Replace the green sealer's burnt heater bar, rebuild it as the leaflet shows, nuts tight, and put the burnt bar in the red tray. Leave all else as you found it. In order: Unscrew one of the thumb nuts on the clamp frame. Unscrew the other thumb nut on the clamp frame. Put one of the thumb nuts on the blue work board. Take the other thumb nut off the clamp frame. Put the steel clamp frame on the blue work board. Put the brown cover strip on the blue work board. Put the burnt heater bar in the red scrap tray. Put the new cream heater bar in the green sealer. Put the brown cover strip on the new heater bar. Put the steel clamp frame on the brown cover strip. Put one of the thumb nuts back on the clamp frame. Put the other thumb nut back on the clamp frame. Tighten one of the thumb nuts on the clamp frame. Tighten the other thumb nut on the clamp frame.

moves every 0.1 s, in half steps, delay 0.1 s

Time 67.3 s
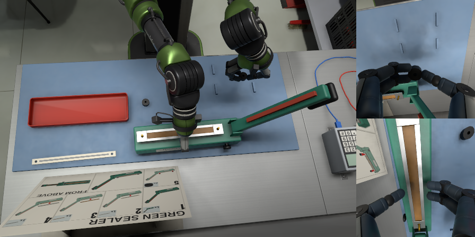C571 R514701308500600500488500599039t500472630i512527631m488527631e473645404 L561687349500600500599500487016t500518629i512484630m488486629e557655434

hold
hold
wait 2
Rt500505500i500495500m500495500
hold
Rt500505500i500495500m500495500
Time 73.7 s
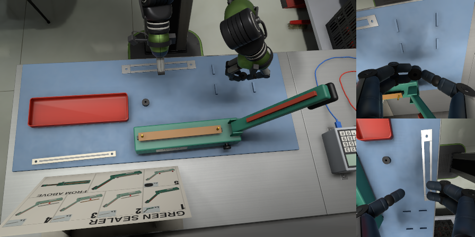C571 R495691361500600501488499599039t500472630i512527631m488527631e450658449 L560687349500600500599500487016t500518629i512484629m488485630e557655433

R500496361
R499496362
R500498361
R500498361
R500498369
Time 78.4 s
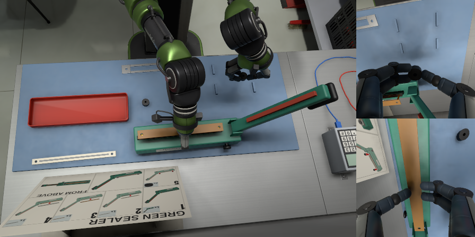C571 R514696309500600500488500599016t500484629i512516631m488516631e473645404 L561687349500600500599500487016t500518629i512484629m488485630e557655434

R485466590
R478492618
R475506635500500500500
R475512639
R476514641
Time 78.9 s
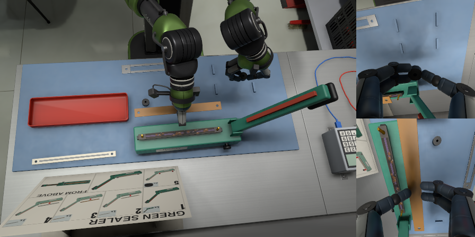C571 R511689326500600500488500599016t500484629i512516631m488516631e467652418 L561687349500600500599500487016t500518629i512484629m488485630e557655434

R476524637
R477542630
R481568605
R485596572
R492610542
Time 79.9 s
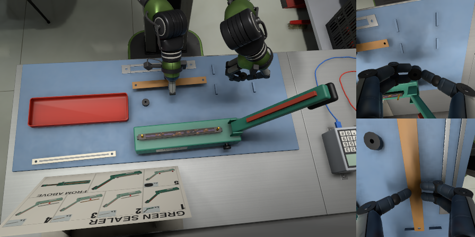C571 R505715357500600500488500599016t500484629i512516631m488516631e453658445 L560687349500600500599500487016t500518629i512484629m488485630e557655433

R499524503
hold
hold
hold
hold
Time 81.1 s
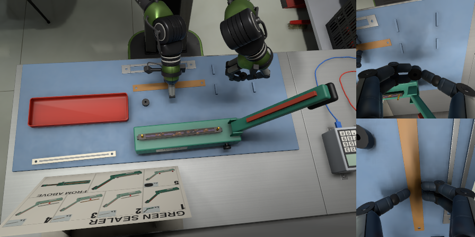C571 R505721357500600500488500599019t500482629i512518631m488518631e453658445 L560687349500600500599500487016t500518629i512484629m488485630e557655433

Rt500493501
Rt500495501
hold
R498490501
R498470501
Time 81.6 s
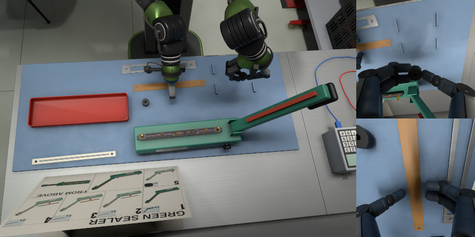C571 R505721357500600500488500599035t500473629i512525631m488525631e453658445 L560687349500600500599500487016t500518629i512484629m488485630e557655433

R500440500t500501500
R501410502t500502500
R500384500
R498368496t500502500
R494378470
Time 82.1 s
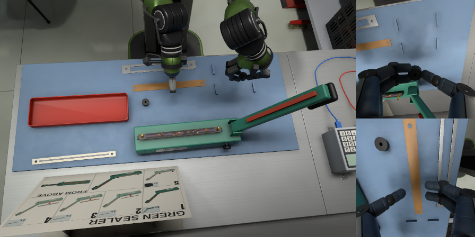C571 R505706357500600500488500599034t500473630i512525631m488525631e452658445 L560687349500600500599500487016t500518629i512484629m488485630e557655433

R486410431
R480448392
R475474369
R475488359
R474494357
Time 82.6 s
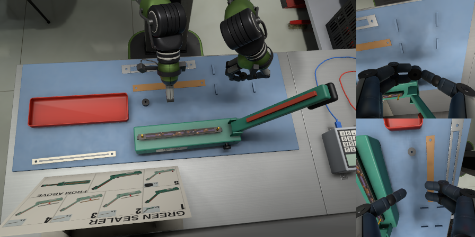C571 R502691339500600500488500599033t500474630i512525631m488525631e459657433 L561687349500600500599500487016t500518629i512484629m488485630e557655433

R473496359
R473496368
R477496386
R482498411
R488498439
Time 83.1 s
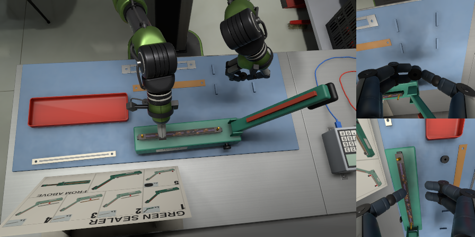C571 R498691314500600501488499599033t500474630i512525631m488525631e465650411 L561687349500600500599500487016t500518629i512484629m488485630e557655434

R493498468
hold
hold
hold
hold
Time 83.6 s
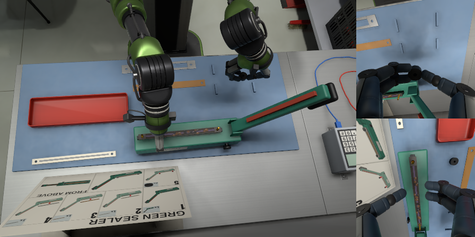C571 R496691306500600500488500599033t500474630i512525631m488525631e466647405 L560687349500600500599500487016t500518629i512484629m488485630e557655434

hold
R517506503t500502499i500499499m500499499
R534512505t500505498i500496499m500496499
R560522508t500502499i500499499m500499499
R575528512t500505498i500496499m500496499
R577532511t500501500i500499500m500499500
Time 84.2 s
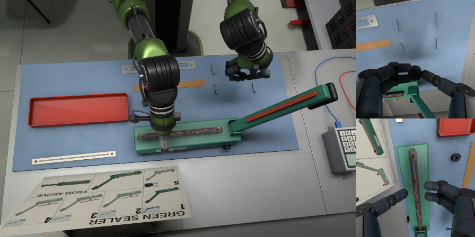C571 R501693307500600500488500599028t500478628i512523630m488523630e468646405 L560687349500600500599500487016t500518629i512484629m488485630e557655434

R568532511t500504498i500496499m500496499
R546532508t500500501i500499500m500499500
R528532506t500498502i500500501m500500501
R512532505
R504530503
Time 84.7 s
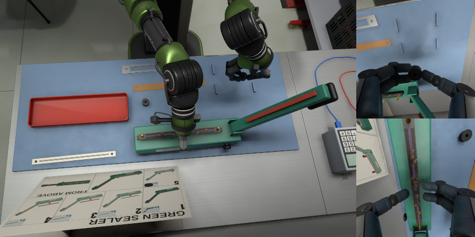C571 R513700308500600500488500599023t500480628i512520630m488520630e473645404 L561687349500600500599500487016t500518629i512484629m488485630e557655434

R501522502
R501512502
hold
R499500503
hold
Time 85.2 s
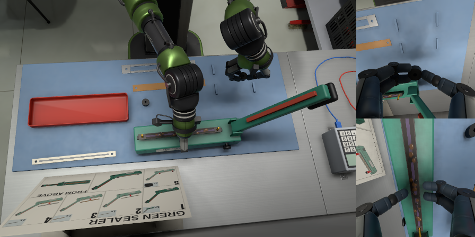C571 R514704308500600500488500599026t500478630i512521631m488521631e473644403 L561687349500600500599500487016t500518629i512484629m488485630e557655434

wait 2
Rt500504500i500496500m500496500
Rt500505500i500495500m500495500
Rt500505500i500495500m500495500
Rt500505500i500495500m500495500
Rt500505500i500495500m500495500
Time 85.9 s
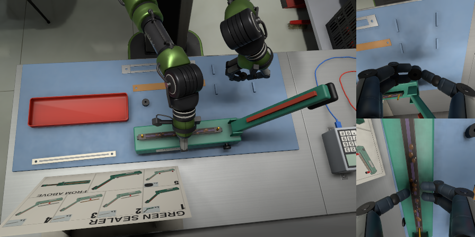C571 R514704308500600500488500599017t500482630i512517631m488517631e473645404 L561687349500600500599500487016t500518629i512484629m488485630e557655434

Rt500505500i500495500m500495500
Rt500501500i500499500m500499500
Rt500503497i500498498m500498498
R499498503
R499484503t500504498i500496498m500496498
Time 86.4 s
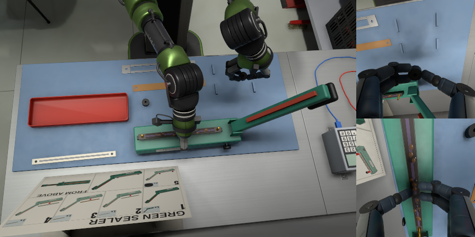C571 R514704308500600500488500599010t500486629i512513631m488513631e473644404 L561687349500600500599500487016t500518629i512484629m488485630e557655434

R499466503t500504499
R499448503
R500438504t500505498i500496499m500496499
R495430516t500506496i500496498m500496498
R490430534t500507496i500495498m500495498
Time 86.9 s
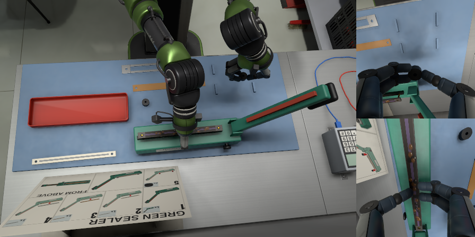C571 R514697308500600500488500599008t500487629i512512630m488512630e473645404 L561687349500600500599500487016t500518629i512484629m488485630e557655434

R477454570
R466484602500502500500
R459508621t500508495i500494497m500494497
R459516621500504500500
R466514602t500509494i500493496m500493496
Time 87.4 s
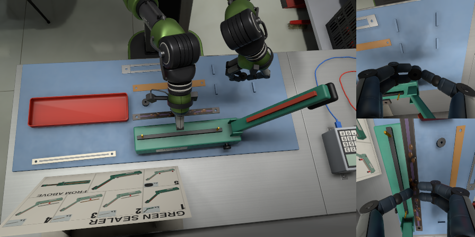C571 R510690320500600499488501599008t500487629i512512631m488512631e467651416 L561687349500600500599500487016t500518629i512484629m488485630e557655434

R474512578 Lt500491496i500506498
R485506546t500510494i500492496m500492496
R492504524
hold
hold
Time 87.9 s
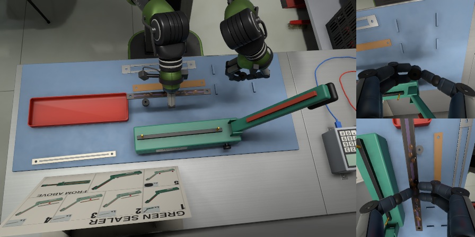C571 R504692337500600499490501599008t500487629i512513631m488513631e461656429 L560687349500600500599500487016t500517629i512484630m488485630e557655433

hold
hold
B500497500
B500490500
B500479500
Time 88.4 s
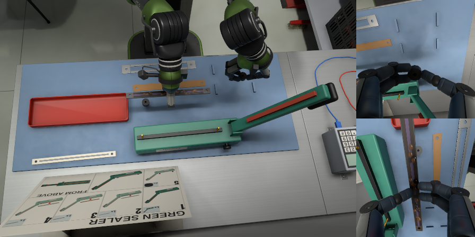C571 R503692337500600500490500599008t500487629i512513631m488513631e461656429 L560687349500600500599500487016t500517629i512484630m488485630e556655433

L492498502t500492496i500508497m500506497 B501468500
B501458500
B501450500
B501443500
B501439500
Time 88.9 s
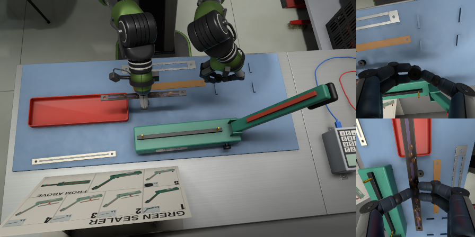C571 R481692334500600500490500599008t500487629i512513631m488513631e442656427 L538687346500600500599500487016t500517629i512484630m488485630e538655431

B501438500
B501438500
B501440500
B501443500
B501449500
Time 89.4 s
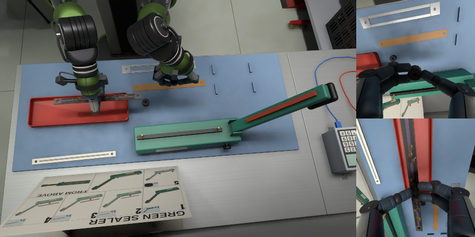C571 R451692331500600500490500599008t500487629i512513631m488513631e409656423 L508687343500600500599500487016t500517629i512484630m488485630e504655427

B500457500
B500466500
B500476500
B500488500
L507500501501500502500
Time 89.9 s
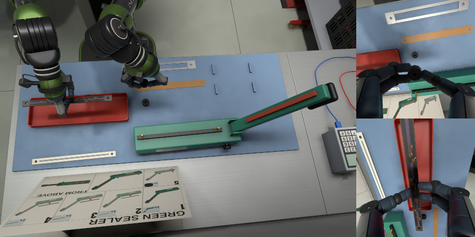C571 R428692328501600500490500599008t500487629i512513631m488513631e387656420 L485686340500600500599500487016t500517629i512484630m488485630e483655425

hold
Li500508495
hold
hold
L495498503
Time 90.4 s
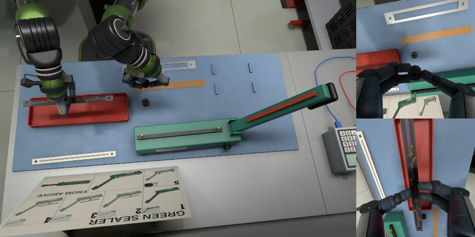C571 R429692328500600500490500599008t500487629i512513631m488513631e386656420 L486687340499600501599501487015t500517629i512484630m488485630e482655425

hold
hold
hold
R505508502t500511493
R506520499500502500500
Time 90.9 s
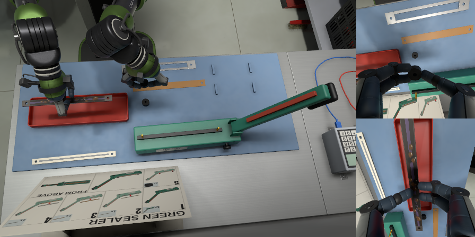C571 R429692328500600500490500599008t500487629i512513631m488513631e386656420 L485687340499600501599501487015t500517629i512484630m488485630e482655425

R504538500
R503552501
R501552502
R501544502
R499528503
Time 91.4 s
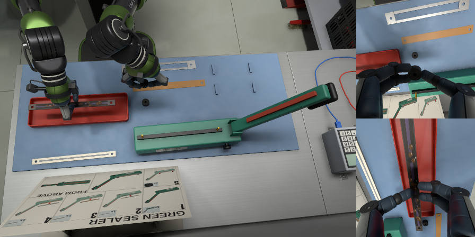C571 R430701328500600500491500600008t500487629i512513631m488513631e386656421 L485687340499600501599501487015t500517629i512484630m488485630e482655425

hold
hold
hold
hold
R499516503
R498536505
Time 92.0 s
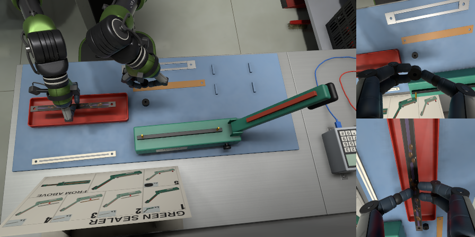C571 R430704328500600500491500600008t500487629i512513631m488513631e386656421 L485687340499600501599501487015t500517629i512484630m488485630e482655425

R497554508
R497562508
R498556505
R500546504
R499536503500500500500
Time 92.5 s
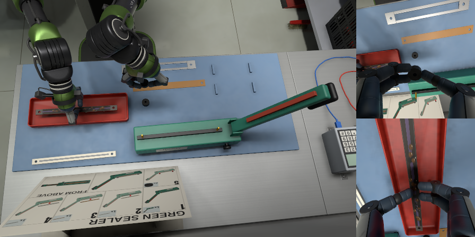C571 R429714329500600500491500600008t500487629i512513631m488513631e385656422 L485687340499600501599501487015t500517629i512484630m488485630e482655425

R499528503
hold
hold
R501502502
hold
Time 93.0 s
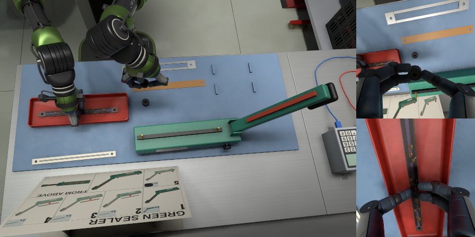C571 R429719329500600500491500600008t500487629i512513631m488513631e385656422 L485687340499600501599501487015t500517629i512484630m488485630e482655425

hold
hold
Rt500506496i500496498m500496498
Rt500500501i500499500m500499500
Rt500498500i500502500m500502500
Rt500497500i500503500m500503500
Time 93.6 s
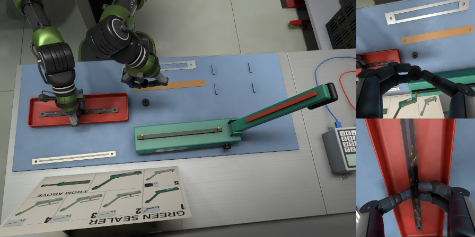C571 R429719329500600500491500600008t500487629i512513631m488513631e385656422 L485687340499600501599501487015t500517629i512484630m488485630e482655425

R498500501t500496500
Ri500502500m500502500
hold
hold
R499488503
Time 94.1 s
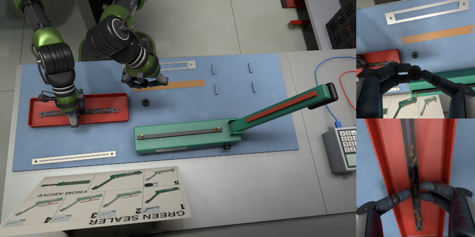C571 R429719329500600500491500600015t500483629i512516631m488516631e385656422 L485687340499600501599501487015t500517629i512484630m488485630e482655425

R499468503
R496446491
R488428470500498500500
R474434439
R461456408
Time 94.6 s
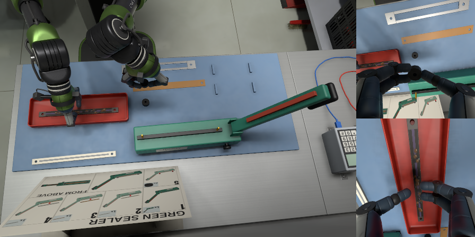C571 R428711326500600500490500600016t500483629i512516631m488516631e386656421 L485687341499600500599501487015t500517629i512484630m488485630e482655425

R449478384
R444492369500498500500
R442498370
R445498375498498501500
R452498394498498501500
